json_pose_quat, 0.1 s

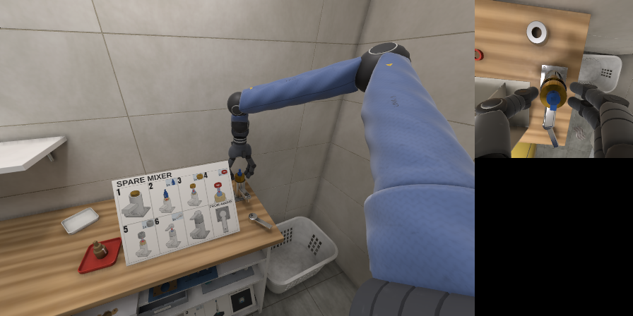R 751 -406 133, 1 0 -100, -12 -99 0, 56, tips 0 -40 177, 15 39 178, -15 38 178. Base. Camera 136 -51 616, 77 -43 -48, -49 -87 0
{"arm": {"position": [0.751, -0.406, 0.133], "rotation": [0.002, 0.998, -0.059, 0.004], "gripper": 0.056, "thumb": [0.000, -0.040, 0.177], "index": [0.015, 0.039, 0.178], "middle": [-0.015, 0.038, 0.178]}, "base": [0.000, 0.000, 0.000]}

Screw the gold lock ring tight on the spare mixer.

{"arm": {"rotation": [0.001, 0.988, 0.154, 0.004], "middle": [-0.015, 0.037, 0.178]}}
